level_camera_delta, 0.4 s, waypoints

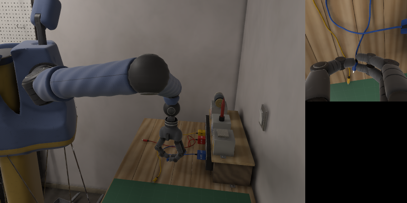R 89 708 1147, 0 100 0, 91 0 -41, 1, tips 0 -14 158, 15 9 160, -15 11 160. Base. Camera 764, 0 34 94, 100 -1 0

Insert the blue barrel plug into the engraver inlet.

R498451511505529490499t500519488i500484490m500483490 B500500500
